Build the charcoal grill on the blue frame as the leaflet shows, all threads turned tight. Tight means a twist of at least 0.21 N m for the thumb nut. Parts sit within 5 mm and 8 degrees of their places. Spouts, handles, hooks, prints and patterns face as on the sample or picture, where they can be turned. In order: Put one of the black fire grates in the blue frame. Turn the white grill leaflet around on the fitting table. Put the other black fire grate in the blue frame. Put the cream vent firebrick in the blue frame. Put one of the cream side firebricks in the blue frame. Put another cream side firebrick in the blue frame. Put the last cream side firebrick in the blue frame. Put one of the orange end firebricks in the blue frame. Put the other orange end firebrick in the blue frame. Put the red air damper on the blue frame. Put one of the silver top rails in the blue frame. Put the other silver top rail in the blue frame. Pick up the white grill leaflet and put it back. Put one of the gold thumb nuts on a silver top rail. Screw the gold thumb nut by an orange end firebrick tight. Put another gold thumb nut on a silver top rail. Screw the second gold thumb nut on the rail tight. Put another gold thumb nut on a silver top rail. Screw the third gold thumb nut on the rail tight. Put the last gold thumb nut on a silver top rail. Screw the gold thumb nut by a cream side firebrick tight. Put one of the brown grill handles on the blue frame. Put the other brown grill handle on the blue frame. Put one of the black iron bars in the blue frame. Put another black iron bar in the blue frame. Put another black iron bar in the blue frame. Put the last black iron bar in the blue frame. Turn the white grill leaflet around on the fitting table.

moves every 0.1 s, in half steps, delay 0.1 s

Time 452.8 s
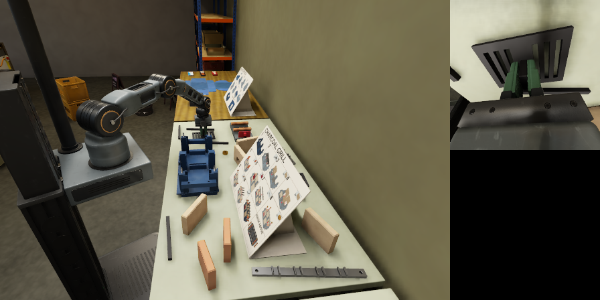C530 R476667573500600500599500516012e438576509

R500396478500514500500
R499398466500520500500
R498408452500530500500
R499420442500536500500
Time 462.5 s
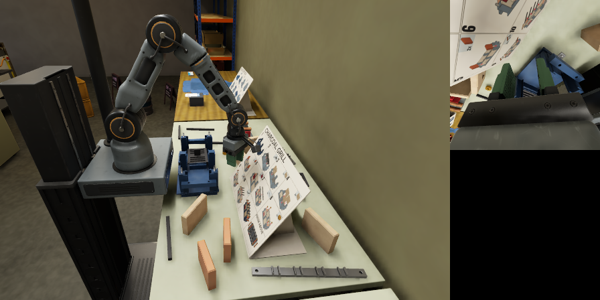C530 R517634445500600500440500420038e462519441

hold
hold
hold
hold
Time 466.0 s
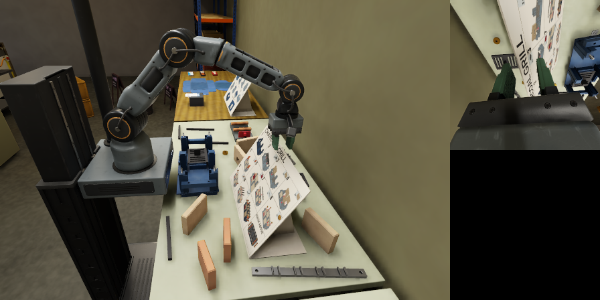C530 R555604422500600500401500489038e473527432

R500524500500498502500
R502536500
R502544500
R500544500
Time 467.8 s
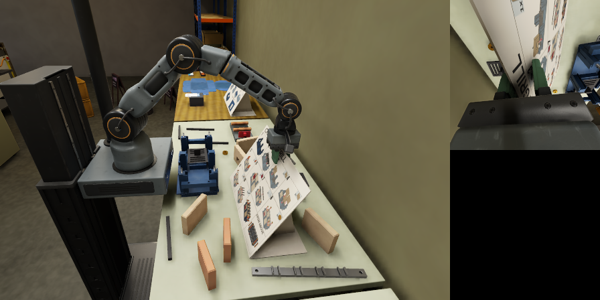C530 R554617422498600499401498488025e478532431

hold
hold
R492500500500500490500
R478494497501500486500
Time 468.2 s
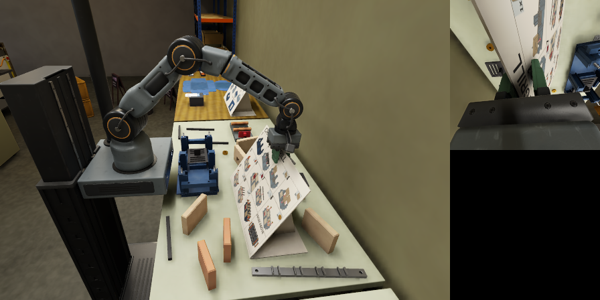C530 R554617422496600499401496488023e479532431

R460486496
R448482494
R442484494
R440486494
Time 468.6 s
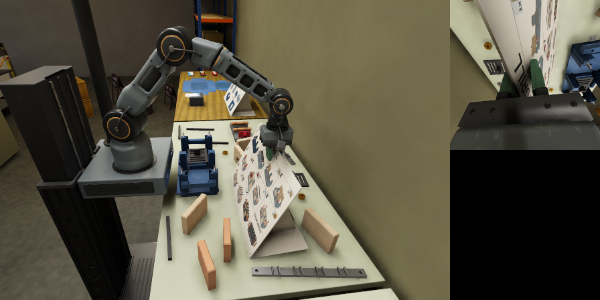C530 R547613421500600499401500488019e471525431

R438490494
R438494494
R438496494
R440498494
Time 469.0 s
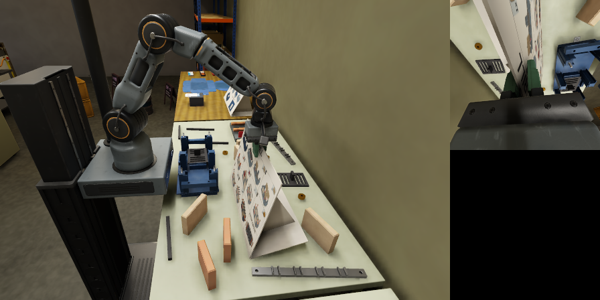C530 R534609420500600499401500488011e460518431

R444502496
R452502496
R472490497
R486474497
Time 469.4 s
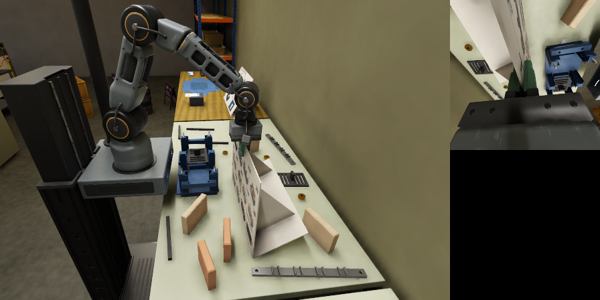C530 R522608419501600499401501488003e450513432

R498452500
R500438500500498498500
R502420500500494498500
R506406500500488498500
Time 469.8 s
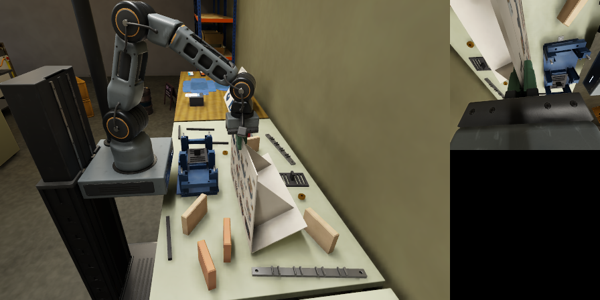C530 R520600418502600500401502487003e444511433

R512404502498478498500
R514410505498470498500
R518428505498464498500
R520446503500462498500
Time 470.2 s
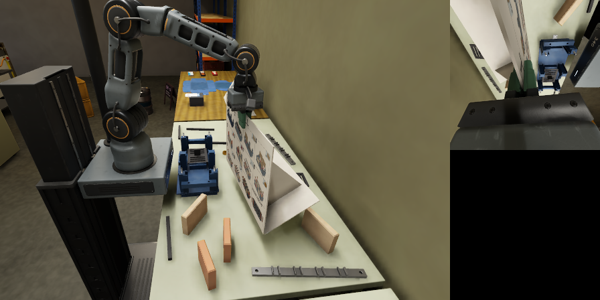C530 R522580419502600499404501472003e439510434

R520460503498462498500
R520468505498462498500
R520474505498462498500
R520478505500464500500
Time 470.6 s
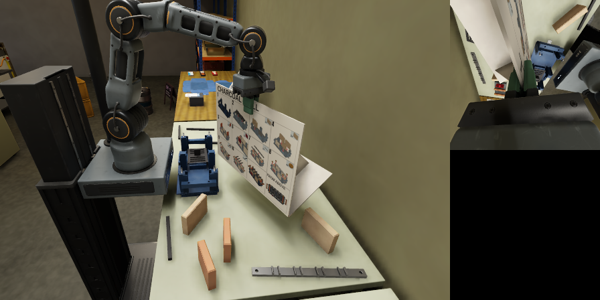C530 R526571420502600499416501446003e441511434

R520482503500464500500
R520486503498462498500
R520490505498462498500
R520492505500462498500
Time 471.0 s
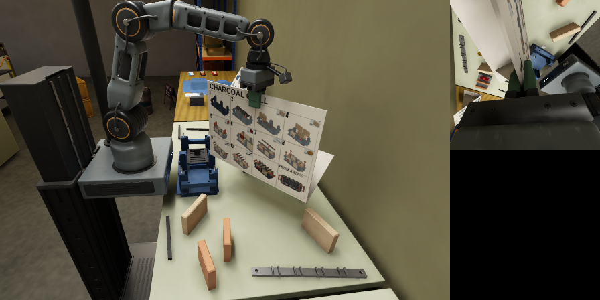C530 R531567420502600499434501425003e445512434

R520494505500464500500
R520494503498464498500
R520496503498462498500
R520498505500462498500
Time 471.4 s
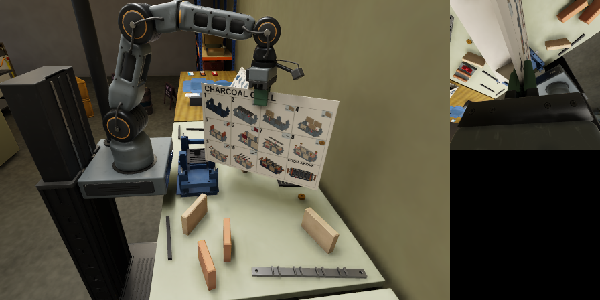C530 R535566421502600499458500409003e449513434

R520500505500464500500
R520502505500464500500
R520502505500464500500
R520502503500462498500
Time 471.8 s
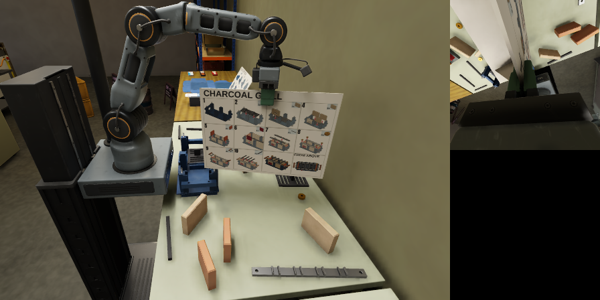C530 R539566422502600499485500401003e453515433

R520504503498462498500
R520504503498462500500
R520504505500464500500
R520506505500464500500
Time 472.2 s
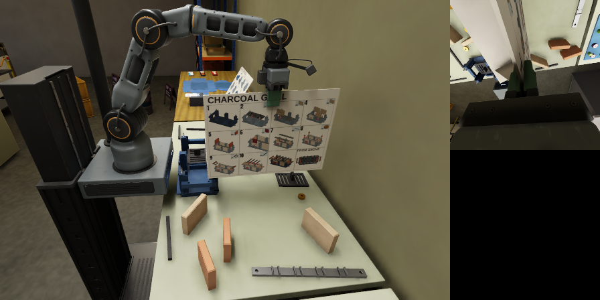C530 R543567423503600499514498401003e457516433

R520506505500462500500
R520508505500462500500
R520508505500462500500
R520508503500462500500
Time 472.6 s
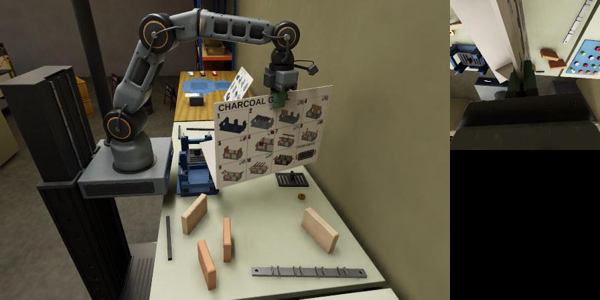C530 R548569424502600499541498409003e461519433

R520510505500464500500
R520512505500464498500
R520512505498462498500
R520512503498462500500
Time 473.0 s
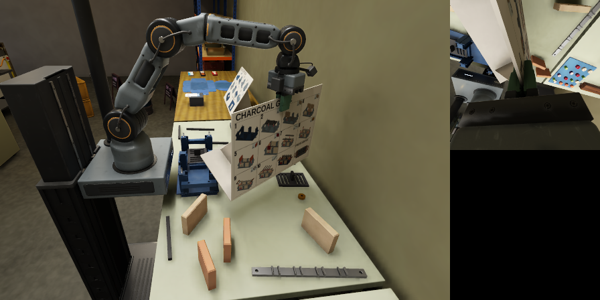C530 R552572425503600500565498424003e465521433

R520514503500464502500
R520516505500464500500
R520518505500462500500
R520518505500462500500
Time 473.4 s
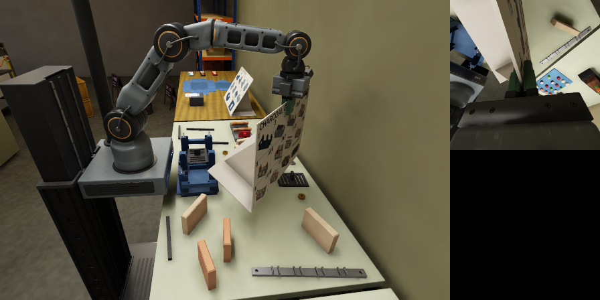C530 R556575426503600499584497446003e470524433

R520522503500462500500
R520524503498462500500
R520530505498464500500
R522534505500464500500
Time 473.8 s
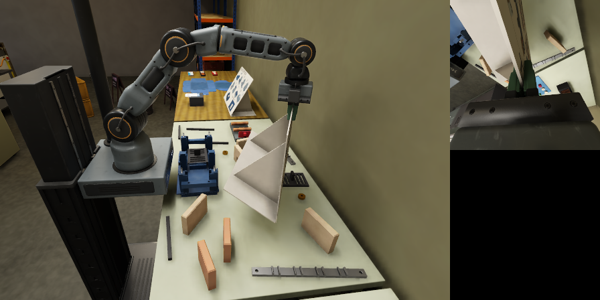C530 R561580426503600499596497472003e474528433

R520544505500462500500
R518554503500464500500
R516562505500472502500
R512562502500480502500
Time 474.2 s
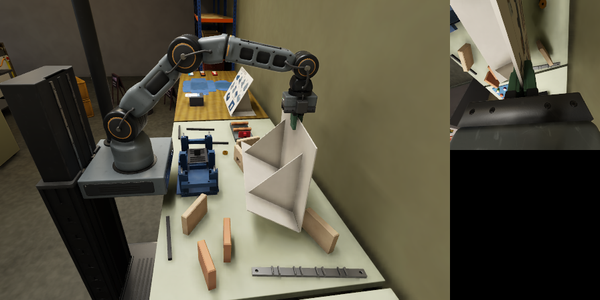C530 R565590427503600499600497500003e478532433

R508556500498488500500
R502546500500494500500
R500536500
R500530500500500502500
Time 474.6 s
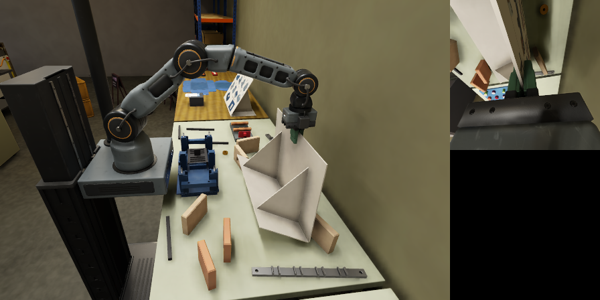C530 R567602428503600499599497511003e482535433

R500522500
R498516500
hold
hold
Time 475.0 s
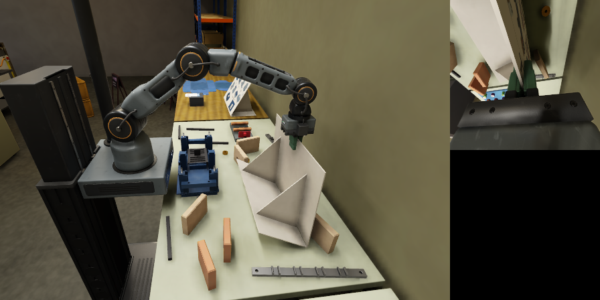C530 R567608428503600499599497511003e483537433

R500498500
hold
R500500500500500500535
hold
hold
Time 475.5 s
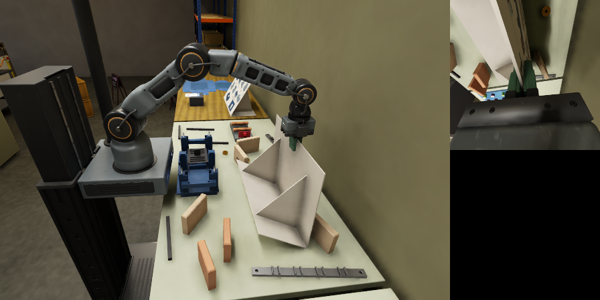C530 R567608428503600499599497511003e483537433

hold
hold
hold
hold
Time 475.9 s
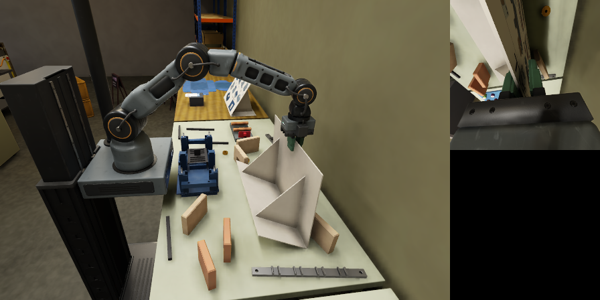C530 R567608428503600499599497511015e483537433

hold
R498500500
R486500499500498504500
R472502497500498506500
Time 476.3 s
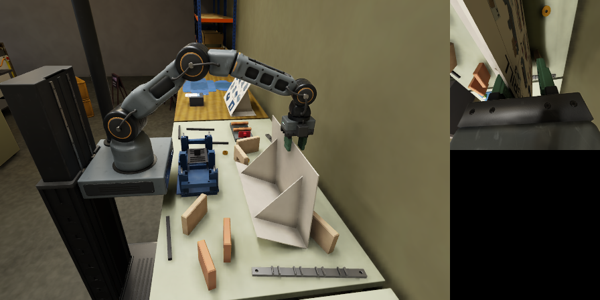C530 R567608428503600499599497511038e483537433

R454504494
R442508492
R436512492
R438514494
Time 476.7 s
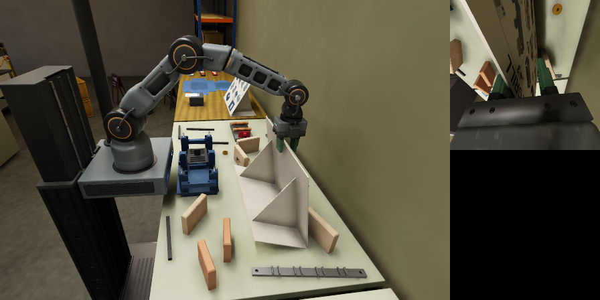C530 R558609427500600499599500512038e477531433

R438516494
R438520494
R442522492
R446522492
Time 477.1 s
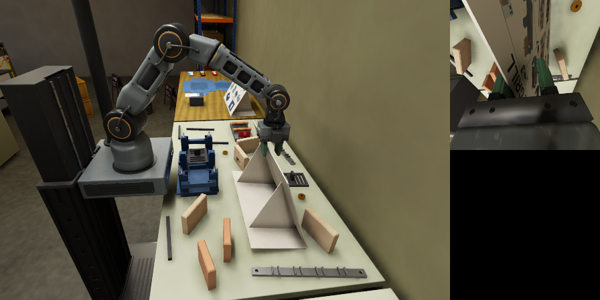C530 R545613425501600499599500512038e469524433

R458520494
R468516497
R476510497
R480506497
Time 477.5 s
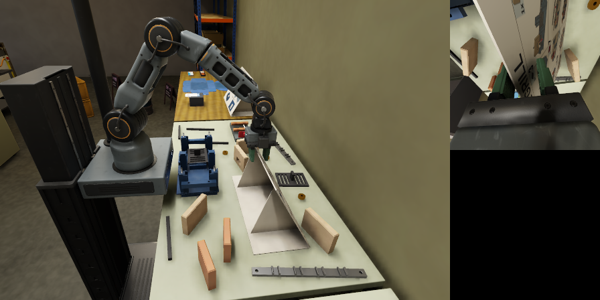C530 R536617424500600500599500512038e464520432

R486502499
R494502500
hold
hold
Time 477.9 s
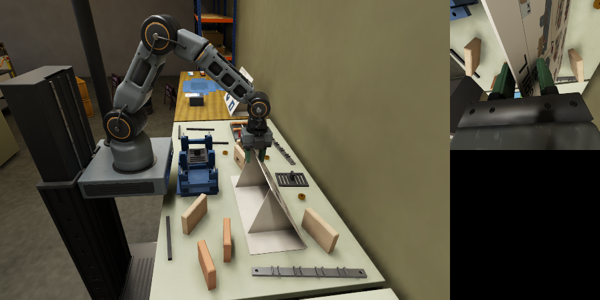C530 R533617424500600499599500512038e462519432

R500486500
R500468500
R500448500
R504438500500500500515
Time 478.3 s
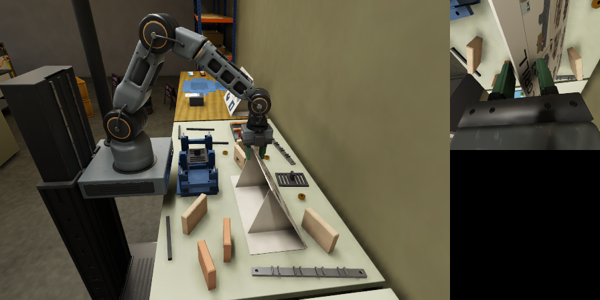C530 R533613424500600499599500512038e461518433

R512448508500494498500
R521466517500484496500
R533482527498474494500
R541494534498468492500
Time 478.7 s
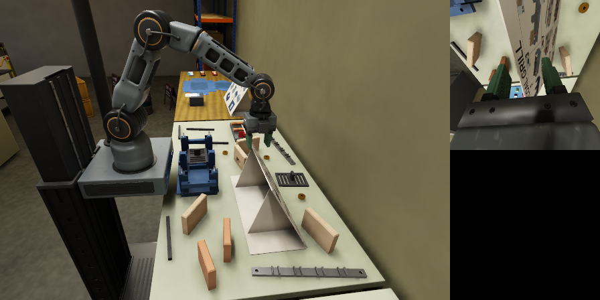C530 R536603426502600499598498520053e457517434

R547504538498464490500
R548508540498462490500
R550510540496462490500
R548512540496464490500
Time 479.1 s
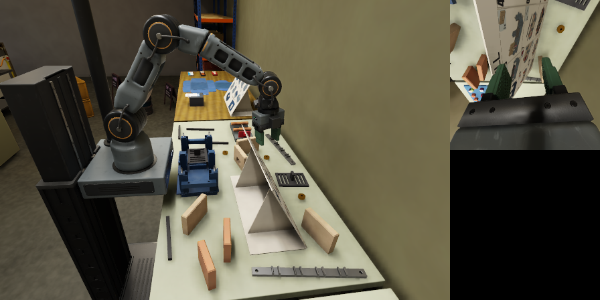C530 R546604434509600499589492545053e462519436

R548514540494464490500
R548514540494462488500
R548516540494462488500
R548518540494462490500
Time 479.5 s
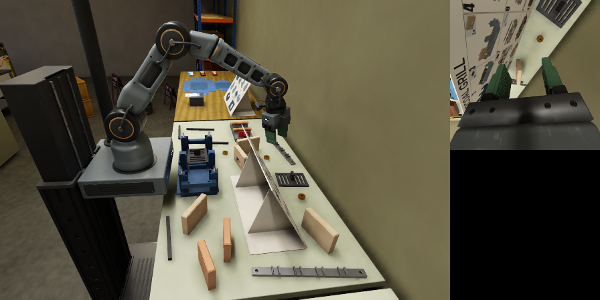C530 R556607443517599499572488568053e469523439

R548520540492464490500
R548522540492464490500
R548528540490464490500
R549534538490464490500
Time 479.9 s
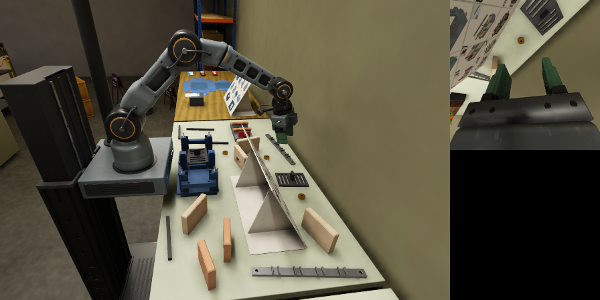C530 R565611450523597499553488584053e475529443

R548542540490464488500
R548552540490464488500
R548566540488464490500
R547580536488466490500
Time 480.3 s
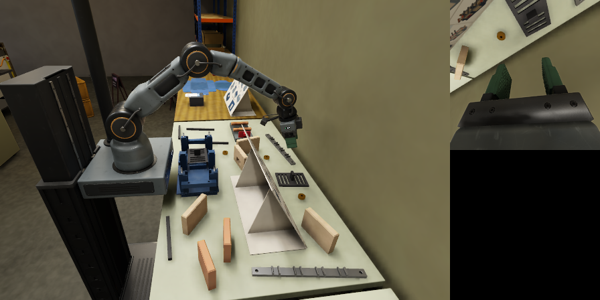C530 R577622460532595499524493597053e483538447

R539594532490470492500
R531602525492476492500
R521602517494484494500
R514592511496490496500
